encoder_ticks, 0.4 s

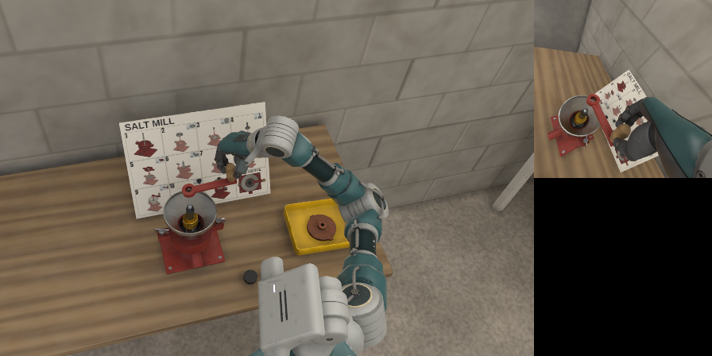R joints 61 49 -27 113 64 -101 28, 531 -201 1105, 1 3 -100, 97 24 2, 16, tips 15 31 124, 25 61 125, 5 63 125, -10 43 56, -22 42 51. Torso joints 676. Base. Camera -87 302 2153, 42 -43 -80, -61 -78 10
2744,2605,1737,3339,2777,902,2371,16,15,31,124,25,61,125,5,63,125,-10,43,56,-22,42,51,676,0,0,2048

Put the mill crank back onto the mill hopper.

2731,2605,1741,3311,2800,931,2306,2,16,54,116,22,50,121,5,49,119,-11,42,56,-22,42,51,676,0,0,2048
